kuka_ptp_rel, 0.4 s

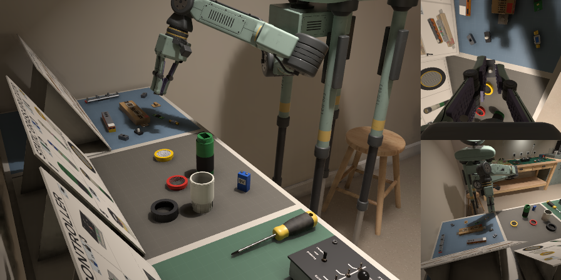R joints -76 106 63 119 -97 -94 30, 676 99 994, 38 9 -92, -90 -20 -40, 14. Torso joints 583. Camera 939 1224 1404, -31 -83 -45, -94 35 0

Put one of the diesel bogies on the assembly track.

PTP_REL {A1 14.75, A2 -0.76, A3 7.30, A4 -12.95, A5 -7.70, A6 -1.92, A7 0.55}
GRIP(0.0)
